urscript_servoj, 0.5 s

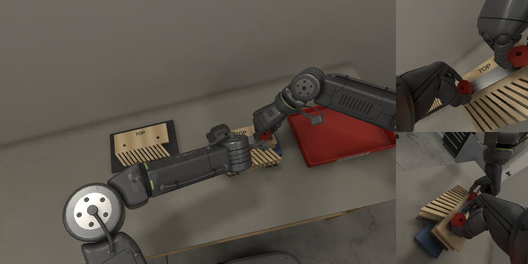R joints 94 31 -99 78 127 -64 -64, 541 -63 120, 0 -1 -100, -18 98 -1, 18, tips 13 18 104, 13 60 105, 5 37 53, -9 36 47, -18 35 43. L joints 105 26 -110 108 60 -75 99, 538 56 118, 0 -1 -100, -99 -17 1, 18, tips 12 -19 104, 12 -62 105, 5 -37 52, -9 -36 47, -18 -35 43. Torso joints 674. Base. Camera 253 107 814, 44 3 -90, -17 -98 -11
servoj([1.6355, 0.5434, -1.7246, 1.3599, 2.2172, -1.1237, -1.1099]) # right
rq_move(197) # right
set_thumb([0.013, 0.018, 0.104]) # right
set_index([0.013, 0.060, 0.105]) # right
set_middle([0.005, 0.037, 0.053]) # right
set_ring([-0.009, 0.036, 0.047]) # right
set_little([-0.018, 0.035, 0.043]) # right
servoj([1.8240, 0.4557, -1.9221, 1.8767, 1.0549, -1.3106, 1.7203]) # left
rq_move(199) # left
set_thumb([0.012, -0.019, 0.104]) # left
set_index([0.012, -0.062, 0.105]) # left
set_middle([0.005, -0.037, 0.052]) # left
set_ring([-0.009, -0.036, 0.047]) # left
set_little([-0.018, -0.035, 0.043]) # left
set_torso([0.674])
set_base([0.000, 0.000, 0.0000])

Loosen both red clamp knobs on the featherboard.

servoj([1.6483, 0.5641, -1.7401, 1.4056, 2.1986, -1.0695, -1.0292]) # right
rq_move(183) # right
set_thumb([0.013, 0.014, 0.104]) # right
set_index([0.013, 0.065, 0.105]) # right
set_ring([-0.009, 0.037, 0.047]) # right
servoj([1.9494, 0.4503, -2.0723, 1.8990, 1.0972, -1.1081, 1.6468]) # left
rq_move(191) # left
set_thumb([0.013, -0.017, 0.104]) # left
set_index([0.013, -0.063, 0.105]) # left
set_ring([-0.009, -0.035, 0.047]) # left
set_torso([0.673])
set_base([0.000, 0.000, 0.0002])
